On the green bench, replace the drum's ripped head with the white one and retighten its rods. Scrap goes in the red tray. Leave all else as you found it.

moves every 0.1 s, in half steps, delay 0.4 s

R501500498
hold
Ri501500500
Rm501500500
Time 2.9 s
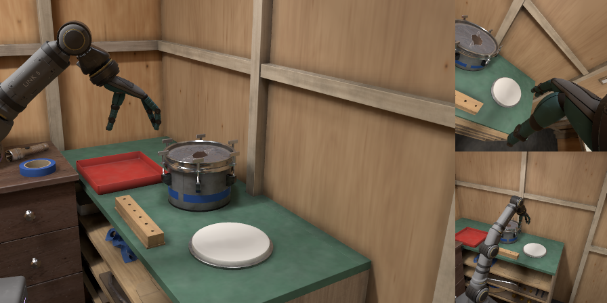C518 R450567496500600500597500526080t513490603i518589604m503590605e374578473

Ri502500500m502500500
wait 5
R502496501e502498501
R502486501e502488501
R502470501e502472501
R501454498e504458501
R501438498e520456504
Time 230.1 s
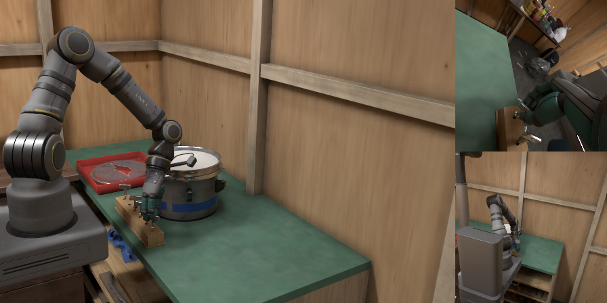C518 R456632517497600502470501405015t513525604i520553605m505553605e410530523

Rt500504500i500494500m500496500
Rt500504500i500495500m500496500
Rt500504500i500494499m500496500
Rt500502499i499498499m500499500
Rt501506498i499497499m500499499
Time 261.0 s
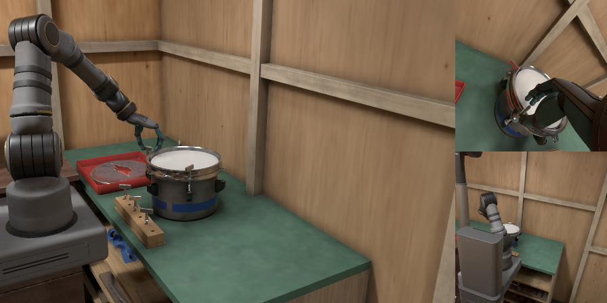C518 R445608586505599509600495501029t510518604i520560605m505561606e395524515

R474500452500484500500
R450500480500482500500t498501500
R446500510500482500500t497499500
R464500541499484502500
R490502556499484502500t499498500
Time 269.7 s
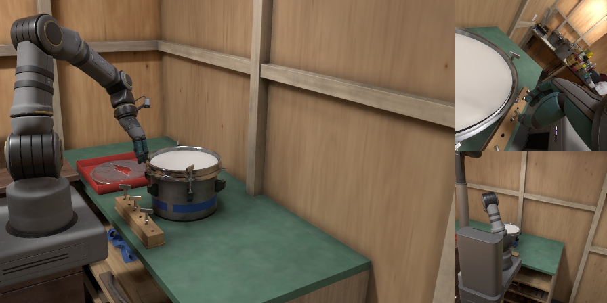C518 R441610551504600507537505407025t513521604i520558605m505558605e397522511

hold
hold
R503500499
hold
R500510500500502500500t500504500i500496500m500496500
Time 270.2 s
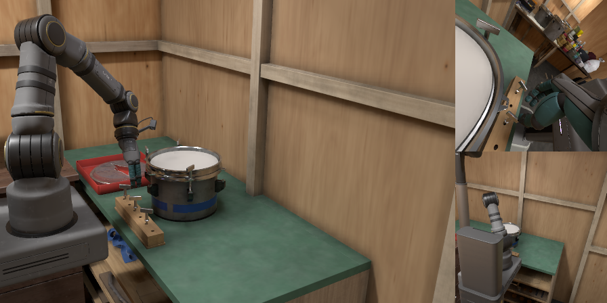C518 R440620544502600508522508403025t513521604i520558605m505558605e398523513

R497528503
R496544505i500496500m500496500
R496554507500502500500i500499500m500499500
R498552506t500505499i500498499m500498499
R499546504t500499500i501500500m501500500
R499534502t500502500i500498500m500498500
Rt500505498i499497499m500497499
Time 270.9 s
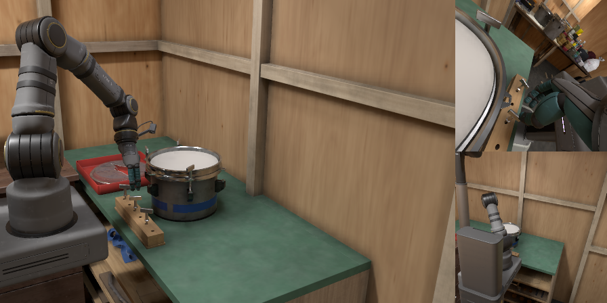C518 R439625544502600508521507403017t513524604i520554605m505554605e397525517

R500508500t500500501i500500501m500500501
Rt500500501i500500501m500500501
Rt500503500i500498500m500498500
Rt500503500i500496500m500495500
Rt500504500i500495500m500495500
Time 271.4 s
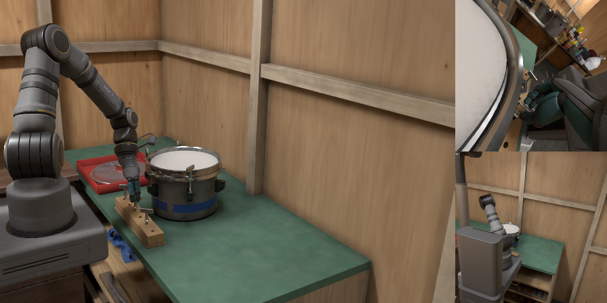C518 R439633545503600508520507402010t513528603i519551604m505552604e397529522

Ri500495500m500495500
Rt500503501i500494500m500495500
Rt500499500m500497500
Rt500504499i500498499m500499499
Rt501509496i499498498m499498498
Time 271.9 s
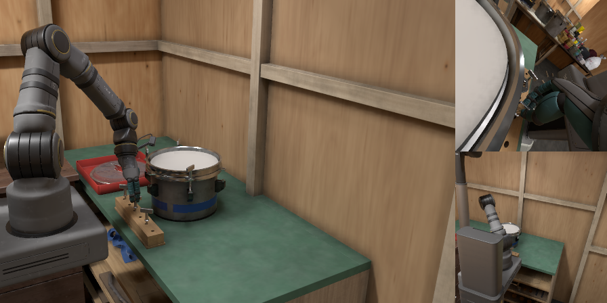C518 R439633545503600508520507402005t513530604i520548606m505548605e397529522

Rt501513496i499497498m499497498
Rt501511496m500496498
Ri499494498m500495498
hold
hold
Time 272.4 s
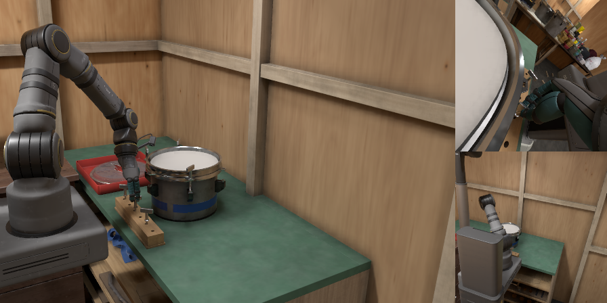C518 R439633545503600508520507402002t513531604i520546605m505546605e397529522

R503482497
R504462495
R507442492
R507428490
R512406489498496499500
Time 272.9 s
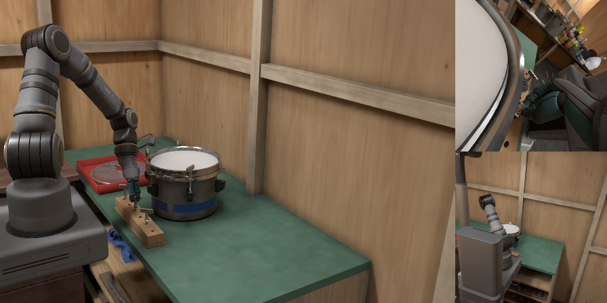C518 R439633545503600508520507402001t513532604i520546605m505546605e397528522

R517384487498492499500
R528360486497486497500
R544346487495482496500
R568344497496478494500
R592354509494476494500
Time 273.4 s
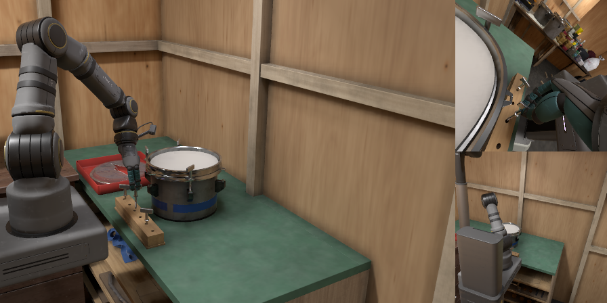C518 R440620544503600508521507403001t513532604i520546605m505546605e398522511

R620380524494474494500
R641410539492472493500
R657448555492470493500e515542604
R664482565492470493500
R663514574494470494500
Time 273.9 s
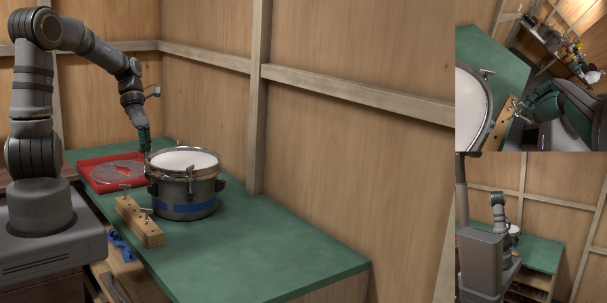C518 R451590543504600506534505406001t513532604i520546605m505546605e402518500

R658536576494472492500
R639552572496474492500
R614558562498478493500
R577560542
R543556522501492498500
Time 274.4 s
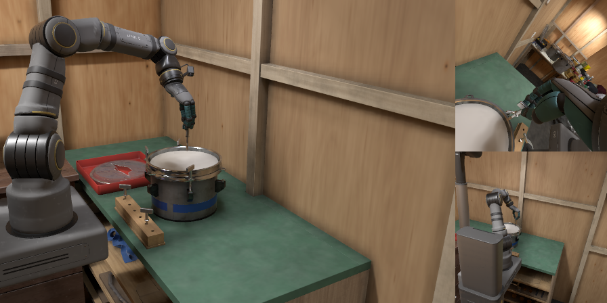C518 R481583555507600502552498414001t513532604i520546605m505546605e409529521

R518540508501496498500
hold
R502508501
hold
hold
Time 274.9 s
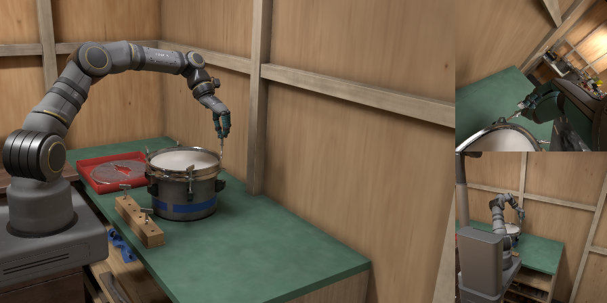C518 R499593565509600501561495421001t513532604i520546605m505546605e419541531

hold
R501508498498500499500
R501516498494500500500
R501522498
R501522498
R503516499
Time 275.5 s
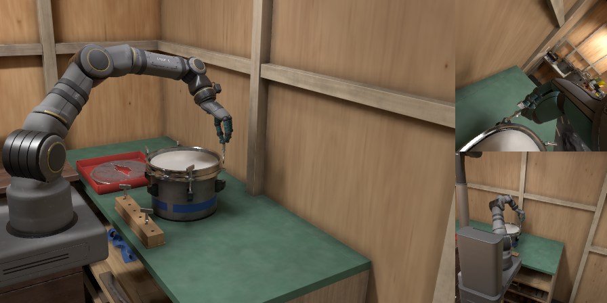C518 R500595565510599501561495421001t513532604i520546605m505546605e419541531

hold
hold
hold
hold
R501514496
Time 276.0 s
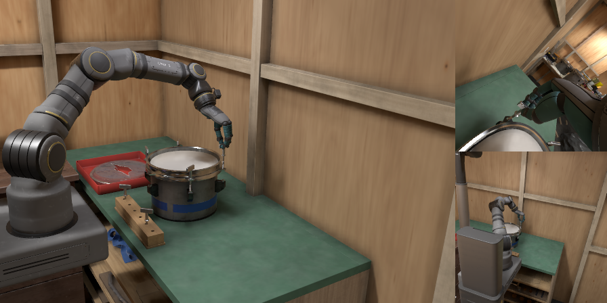C518 R500599565510599498561492421001t513532604i520546605m505546605e419543532

R499530496
R499542496
R499544496501500498500
R501536496
R501526496
hold
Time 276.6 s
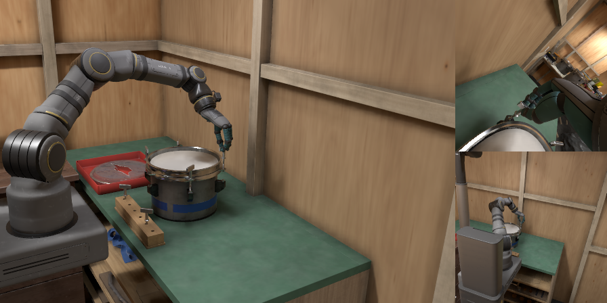C518 R500603565510599498561493421001t513532604i520546605m505546605e419544533

hold
Rt502510496i498494497m500495497
hold
hold
hold
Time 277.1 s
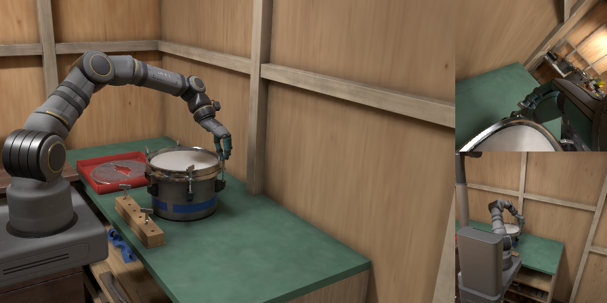C518 R500608564511599499561492421001t513532604i520545605m506546605e419545534

Rt501505499i499497499m499498499
Rt500500501i501500500m499500500
Rt500499500i500501500m500501500
Rt500499500i500502500m501502500
Rt500498499i500502500m501502500
Rt500497500i500503500m500503500
Rt500491500i500509500m500509500
Rt500490500i500512500m500511500
Rt500492500
Rm499505500
hold
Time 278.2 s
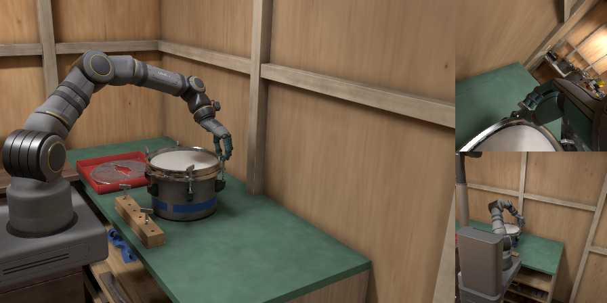C518 R500608564511599499561492421012t513526604i520551605m506552605e419545534

hold
R513498498502496501500
R537494497504492501500
R553494486506488502500
R555494467504484501500
R532496452502484501500
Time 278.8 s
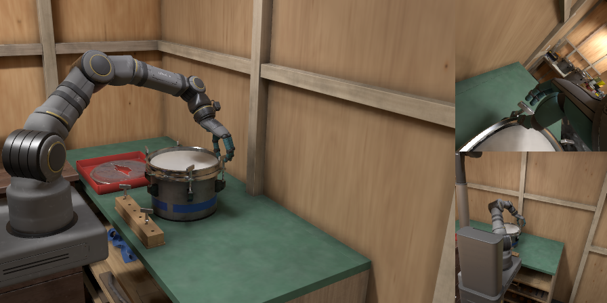C518 R500608564511599499561492421029t513518604i520560605m505561605e419545534

R503498444502484501500
R472500457500484500500t500503500
R449500483500482500500
R448500517500482500500t498502500
R466500546500482500500t497500500
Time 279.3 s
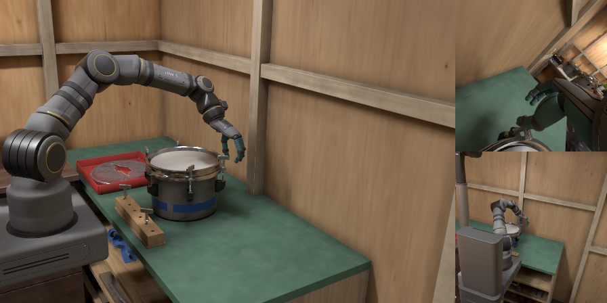C518 R508607560510599502568494427032t514516605i520560605m505561605e421542531

R499500556500482500500
R532502550499482502500t499497500
R551502525499484502500
R559500492500484500500t502497501
R543500464500484500500
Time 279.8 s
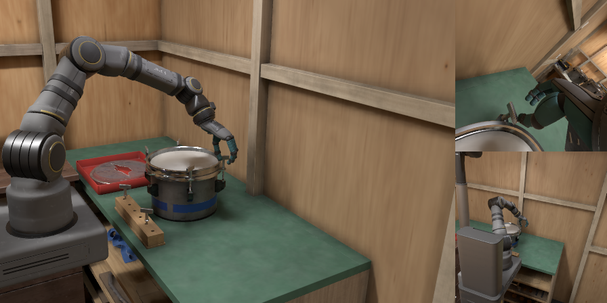C518 R500607560510599503576494435027t512521604i520560605m505561605e415537529

R518498445503484499500t503502500
R485500449502482501500
R455500469502482501500t500504499
R447500502500482500500t498502500
R455500534500484500500t497501500
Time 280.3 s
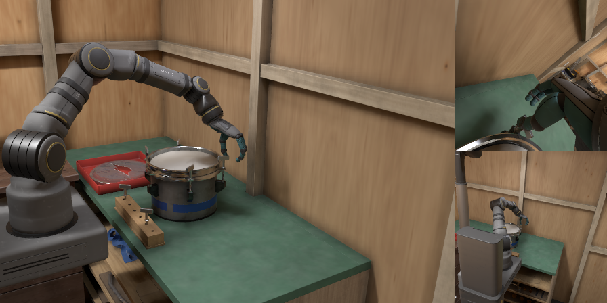C518 R508608562509600504583495445034t513514605i520560605m505561605e420538528

R483502553500484500500
R516502556500484500500t498498500
R543500537500482500500t500497500
R558500508500482500500
R552500477500482500500t503499500
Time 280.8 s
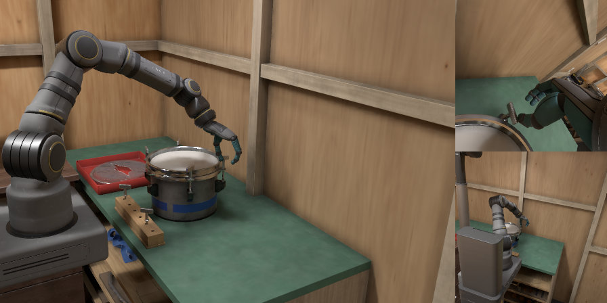C518 R501608560509599506589495455027t513521604i520560605m505561605e414532524

R531500451500484500500t503502500
R498498447500484500500
R465500457500484500500t500503500
R448500485500482500500t498502500
R448502519500482500500
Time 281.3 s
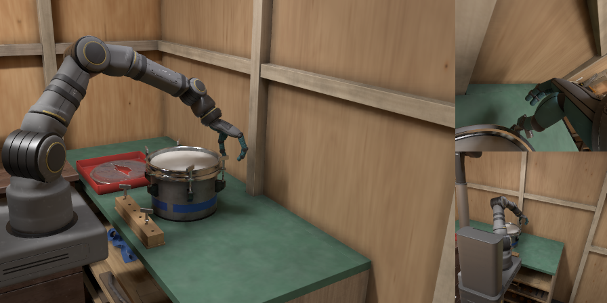C518 R509608563508600506594495467033t514515605i520560605m505561605e419534525

R469500545500482500500t497499500
R500500559500484500500
R531500548500484500500t500497500
R553500524500484500500t501497501
R556502491502482501500t503499501
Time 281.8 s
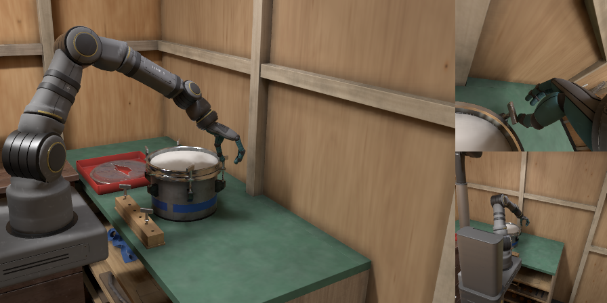C518 R502608560507599507597495477027t513520604i520560605m505561605e414529520

R542500461502482501500
R513500447502482501500t502504500
R479498449500484500500t500504499
R455500471500484500500t497503499
R444500505500484500500
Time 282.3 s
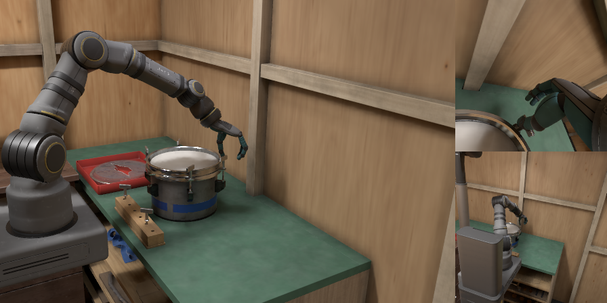C518 R508608567506600508599495489034t513514605i520560605m505561605e420532521

R457502535500482500500t497499500
R484502556500482500500t498497500
R516502554500482500500
R545500536500484500500t501497500
R553500506500484500500t503499500
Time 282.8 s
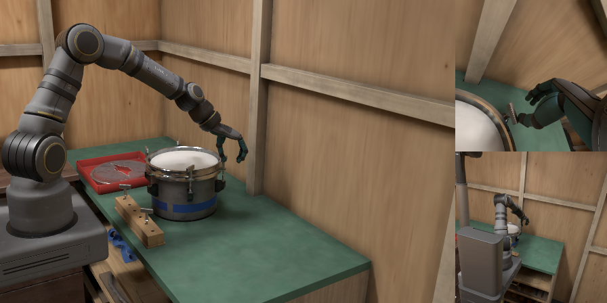C518 R503608561505599509600495500027t513521604i520560605m505561605e416526515

R544500474500484500500
R527500462502486501500t502503500
R513498466t500504500
hold
Rt496501500
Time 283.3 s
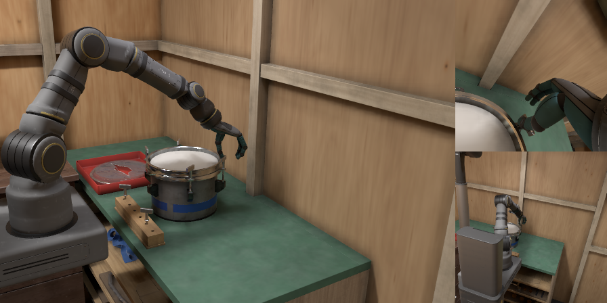C518 R507608568504600509599495512033t512515604i520560605m505561605e423529516

Rt495499500
Rt494498500
R502498494t495500500i500498500m500498500
R503486499t497503500
R497472501t499514497i499493499m500493498
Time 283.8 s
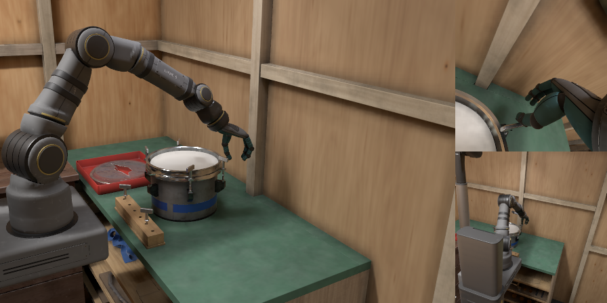C518 R509608565504599510598495517027t517520604i520560605m505561605e424528513

R482468505500496500500t501525491i498487497m500488496
R461474504500492500500t499496501i500501501m500500501
R447490502500490500500i501505501
R445502501500490500500t499484504m500506502
R460518502
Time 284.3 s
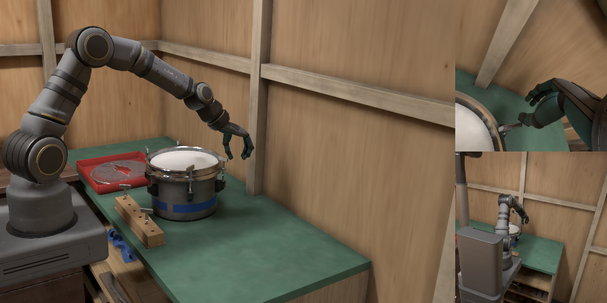C518 R509606564503599510598495517014t514529603i520555605m505556604e423527512

R477528501t500502500i500498500m500497500
R492530499t500506499i500498500m500498499
R499524497499502502500t502519495i499493498m500492497
R502514501499514502500t500501500i500498500m500498500
R502506501500530500500t501508497i499496499m500495499
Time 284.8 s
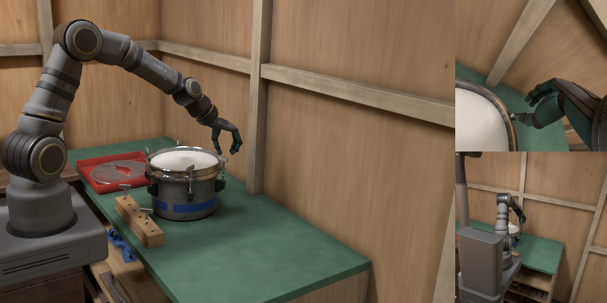C518 R500605565503599510597494523023t513521604i520557605m505557605e418524510

R504504501500542500500t503519492i499492497m499490496
R502500501500548500500t504524489i499489496m499488495
R504500501500550500500t503518492i499494498m499491496
R506498500500550500500t502514494i500498500m500491496
R506498500499550497500t502509497i500501501m500494498
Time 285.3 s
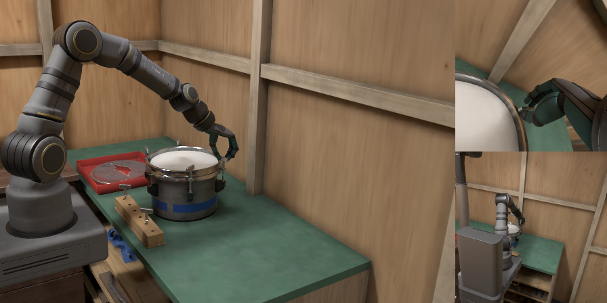C518 R499609565503599509599495514009t512530603i519551604m505553604e417526514

R504498499498550499500t502505499i500503502m500496499
R504500499498550499500t503502500i500505502m500497500
R505500497500550500500t503501500i501505501m500497499
R504502499500550500500t504500500m499498499
R504502499500550500500i501503501m499498499
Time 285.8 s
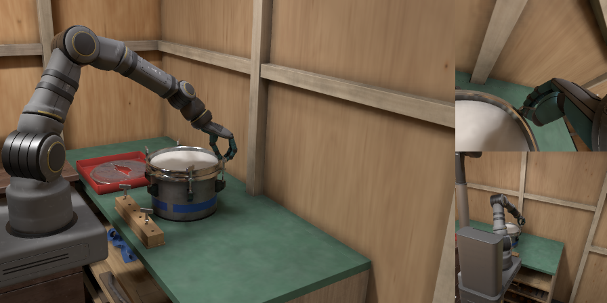C518 R500609566506599508598495481005t511531603i519546603m506553604e414530522

R503502499500550500500t504500500m499498499
R503502497500550500500m499498499
R503502497500550500500t505500500i500501500m499499499
R503502497500550500500
R503502497500550500500t506502500m499498499
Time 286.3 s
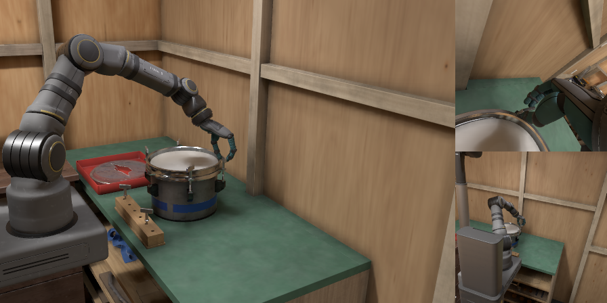C518 R500608566509600505586495449013t509528604i520553605m506554605e415537529

R503500497500550500500t508507499i500498499m499496499
R503500497500550500500t509512498i499495499m499493498
R503502497500550500500t509516495i499494498m499491496
R503502497500550500500t510514496i499496499
R503502497499548502500t510510497i500499500m499492497
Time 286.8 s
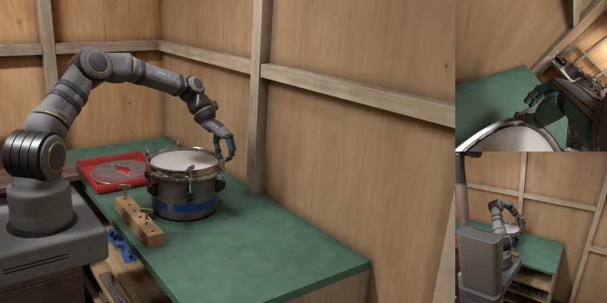C518 R501609565510599502565495424016t508526604i520554605m506555605e419545534

R502502494499536502500t509506499i500503501m498493498
Rt505504500m499495499
R501502496t506503500i501503501
Rt507502500m499496499
Rt507502500
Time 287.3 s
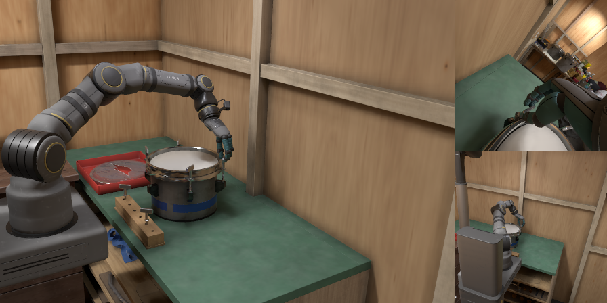C518 R501609565510599498537495407012t507528603i519548604m507556605e428556536

Rt507501500i500501500
R501502496500508500500m498497499
R501502496500520500500
R501502496500524500500
Rt507505500i500499500m499495499
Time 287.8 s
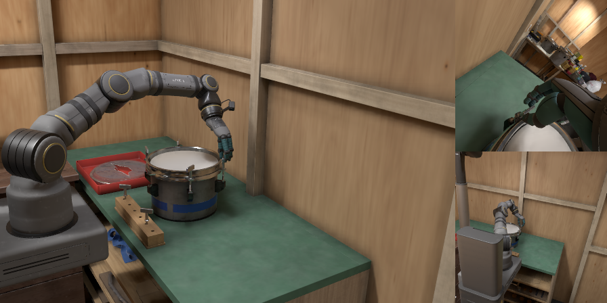C518 R501609565510599498531495405015t506526604i520552605m507556606e429557536

R499502497t508506499m499495498
Rt509507499i500498499
Rt509505500i500499500
Rt509503500
Ri500501501m498496499
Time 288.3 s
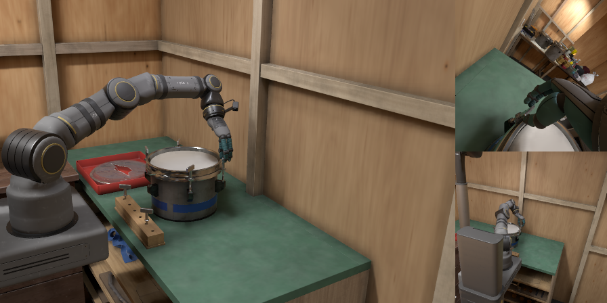C518 R501609565510599496522494403015t504526603i520552605m507556606e433562536

R501500498500492500500t508501501i500502501m498497499
R501500498500480500500t508497501i500505500m498500499
R501498498500468500500t508495501i500506500m498502499
R501494498500464500500t509495501
R501476498500464500500t509496501m499502500
R497458495500472500500t509498501m499501500
R478442478502490501500t507500500
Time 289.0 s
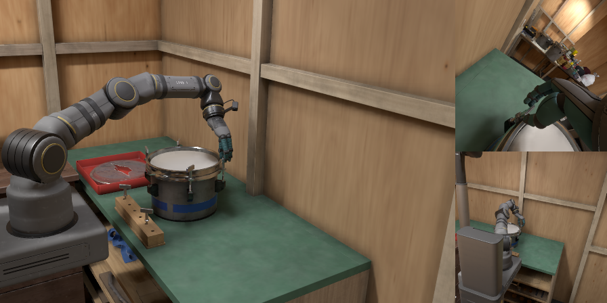C518 R501609565510599497527494404018t505525603i520554605m507556605e430558536

R451440457503510503500t503501500
R420444430505526504500t498501500m500499500
R397454410506536506500t497501500
R382470397506538506500t497501500
R373488392506540508500
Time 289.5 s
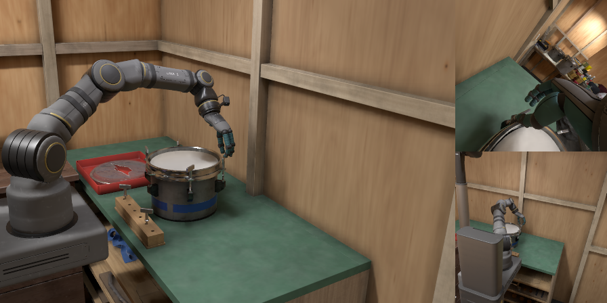C518 R500602564510599499544495411026t516519605i520558605m505559605e422546534

R373512392504538508500
R374534394504538508500
R381560399504538508500
R389580407504536508500
R405594423504534508500
